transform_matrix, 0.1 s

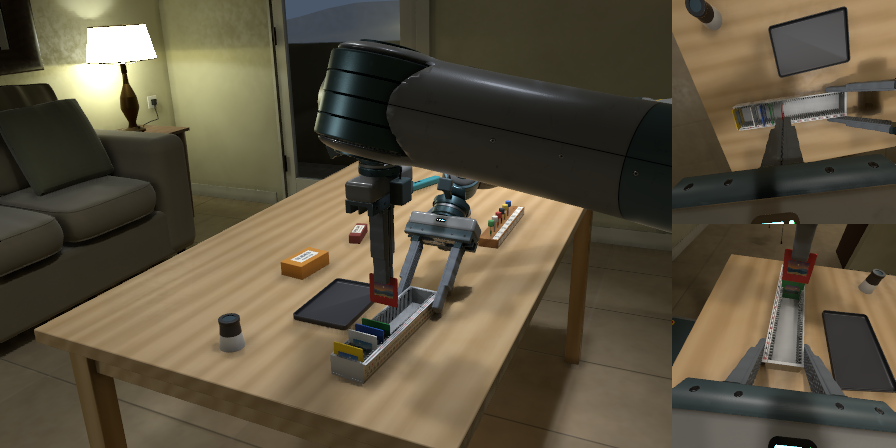R 664 -93 784, -2 73 -68, 100 3 0, 62. L 663 27 883, 0 0 -100, 3 -100 0, 1. Camera 192 802 1289, 55 -77 -33, -82 -57 -6
right matrix: -0.025 0.999 -0.024 0.664 0.680 0.034 0.732 -0.093 0.733 0.002 -0.680 0.784; gripper: 0.062
left matrix: 1.000 0.029 -0.004 0.663 0.029 -1.000 0.002 0.027 -0.004 -0.003 -1.000 0.883; gripper: 0.001

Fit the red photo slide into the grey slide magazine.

right matrix: -0.026 0.999 -0.022 0.664 0.680 0.034 0.732 -0.093 0.733 0.004 -0.680 0.784; gripper: 0.054
left matrix: 1.000 0.029 -0.001 0.663 0.029 -1.000 0.000 -0.008 -0.001 0.000 -1.000 0.872; gripper: 0.000
